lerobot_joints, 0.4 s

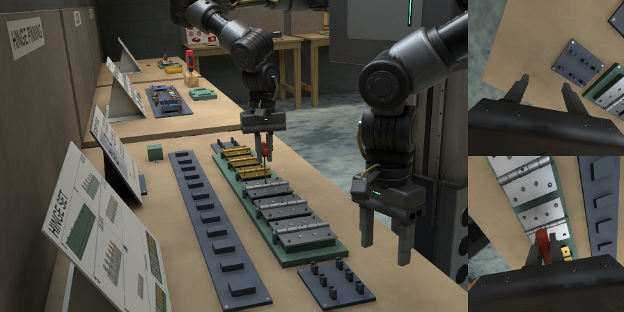R joints 91 22 -126 131 -61 -21 -50, 345 -190 115, 0 0 -100, 89 -45 0, 15. L joints 93 40 -125 107 -58 -7 -25, 466 306 104, 0 0 -100, -1 -100 0, 66. Torso joints 923. Base. Camera 1050 781 514, -51 -80 -31, -83 55 -6
{"right_j1.pos": 91.3, "right_j2.pos": 22.1, "right_j3.pos": -125.6, "right_j4.pos": 131.2, "right_j5.pos": -61.5, "right_j6.pos": -21.0, "right_j7.pos": -49.7, "right_grip.pos": 14, "left_j1.pos": 92.5, "left_j2.pos": 39.6, "left_j3.pos": -124.6, "left_j4.pos": 107.2, "left_j5.pos": -57.7, "left_j6.pos": -7.2, "left_j7.pos": -25.5, "left_grip.pos": 60, "t1.pos": 922.9, "forward.pos": 0.0, "left.pos": 0.0, "turn_left.pos": 0.0}

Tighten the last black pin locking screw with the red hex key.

{"right_j1.pos": 90.5, "right_j2.pos": 23.0, "right_j3.pos": -124.9, "right_j4.pos": 131.0, "right_j5.pos": -61.7, "right_j6.pos": -21.6, "right_j7.pos": -10.0, "right_grip.pos": 0, "left_j1.pos": 92.5, "left_j2.pos": 39.5, "left_j3.pos": -124.6, "left_j4.pos": 107.0, "left_j5.pos": -57.6, "left_j6.pos": -7.2, "left_j7.pos": -25.5, "left_grip.pos": 60, "t1.pos": 923.3, "forward.pos": 0.0, "left.pos": 0.0, "turn_left.pos": 0.0}
